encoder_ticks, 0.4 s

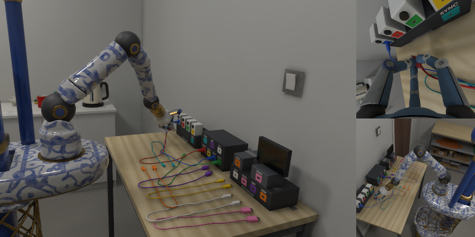R joints -3 43 26 112 10 -16 149, 601 281 88, 58 42 -69, -56 -40 -72, 4, tips 0 -6 142, 12 2 145, -12 2 145. Torso joints 513. Base. Camera 59 -1051 547, 38 88 -27, 92 -39 4
2013,2536,2343,3317,2157,1862,3748,4,0,-6,142,12,2,145,-12,2,145,513,0,0,2048

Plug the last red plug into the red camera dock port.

1557,2531,1979,3213,2867,1817,3574,0,0,-5,142,-5,0,136,5,-1,136,513,0,0,2048
